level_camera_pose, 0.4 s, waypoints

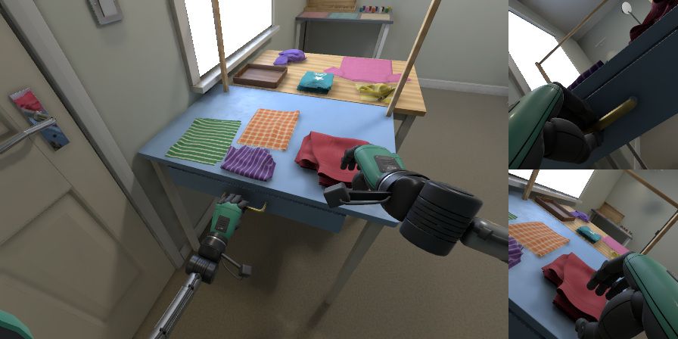R 180 343 321, -5 90 44, 13 -43 89, 40, tips 15 19 124, 21 74 125, 4 74 125, -13 75 122, -27 77 109. L -54 572 426, 30 54 78, -21 84 -50, 0, tips 16 -44 122, 21 -53 125, 3 -49 124, -12 -55 121, -27 -59 110. Base. Head 14 36. Camera 1276, -3 70 72, 100 4 0
R545586330495590544513457589040t500500500i500500500m500500500r500500500l500500500 L487643356530554578479584450000t500500500i500500500m500500500r500500500l500500500 B500500500 E500500

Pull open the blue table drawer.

R545585330495589544513456589040 L472643319530554578479584450000t503469482i498521490m502508496r500503499l501507498
